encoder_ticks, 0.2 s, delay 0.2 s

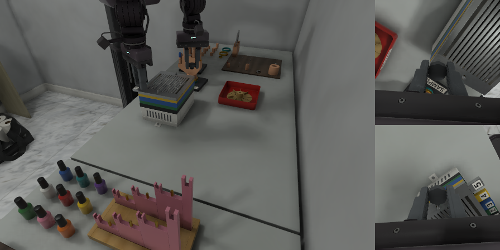R joints 108 34 -126 98 -62 11 -120, 495 -182 178, 0 0 -100, -100 -5 0, 26. L joints 98 18 -111 94 -71 6 139, 467 43 179, 1 0 -100, -45 -89 0, 26. Torso joints 819. Base. Camera 1098 -413 495, -65 45 -61, 57 82 0
3277,2431,613,3165,1340,2172,681,26,3164,2248,787,3122,1242,2113,3635,26,819,0,0,2048

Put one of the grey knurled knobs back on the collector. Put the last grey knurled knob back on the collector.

3278,2316,598,3136,1379,2202,432,0,3156,2214,798,3225,1244,2076,3831,0,819,0,0,2048
